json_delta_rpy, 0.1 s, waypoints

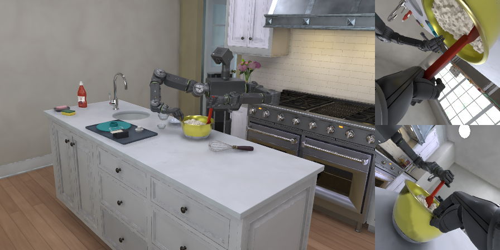R 374 -385 110, 30 53 -79, 38 69 61, 0, tips 13 30 104, 19 40 104, 5 43 104, -8 37 47, -18 35 42. L 500 -230 234, 80 -59 -3, 59 80 3, 0, tips 29 -55 86, 17 -36 54, 4 -34 54, -8 -32 49, -18 -31 45. Base. Camera 2445 -728 711, -94 17 -29, 18 98 2

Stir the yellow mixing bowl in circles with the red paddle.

{"right": {"position": {"x": -0.2, "y": -0.5, "z": 0.8}, "rotation": {"roll": 0.2, "pitch": -0.1, "yaw": 0.3}, "thumb": {"thumb_x": 9.7, "thumb_y": 30.2, "thumb_z": -15.3}, "index": {"index_x": -4.2, "index_y": -17.2, "index_z": -10.0}, "middle": {"middle_x": -2.0, "middle_y": -14.4, "middle_z": -10.0}, "ring": {"ring_x": -0.1, "ring_y": 0.2, "ring_z": -0.2}, "little": {"little_x": 0.3, "little_y": 0.0, "little_z": -0.1}}, "left": {"position": {"x": -59.1, "y": -4.1, "z": -1.8}, "rotation": {"roll": 1.0, "pitch": -0.5, "yaw": -1.1}, "thumb": {"thumb_x": -0.3, "thumb_y": -0.4, "thumb_z": -0.3}, "index": {"index_x": 0.2, "index_y": 1.3, "index_z": -1.2}, "middle": {"middle_x": 0.3, "middle_y": -0.2, "middle_z": -0.6}, "ring": {"ring_x": -0.2, "ring_y": -0.1, "ring_z": -0.1}, "little": {"little_x": -1.4, "little_y": -4.6, "little_z": -4.6}}, "base": {"forward": -0.2, "left": -0.5, "turn_left": 0.0}}
